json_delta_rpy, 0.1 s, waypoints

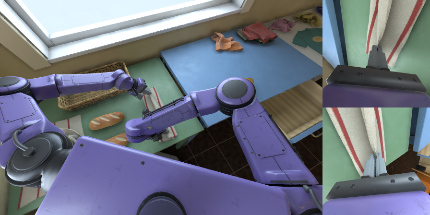R 286 38 822, 35 -47 -81, 48 -65 59, 7. L 493 192 821, 35 -47 -81, -49 65 -58, 2. Base. Head 14 63. Camera 111 16 1427, 44 11 -89, 25 -97 0

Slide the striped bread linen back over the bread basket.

{"right": {"position": {"x": -3.0, "y": 3.8, "z": -2.3}, "rotation": {"roll": 0.3, "pitch": 0.6, "yaw": 0.1}}, "left": {"position": {"x": -3.0, "y": 3.7, "z": -2.4}, "rotation": {"roll": 0.4, "pitch": 0.7, "yaw": 0.0}, "grip": 0.00}, "base": {"forward": 1.1, "left": 0.0, "turn_left": 0.0}, "head": {"pan": -0.9, "tilt": -0.6}}
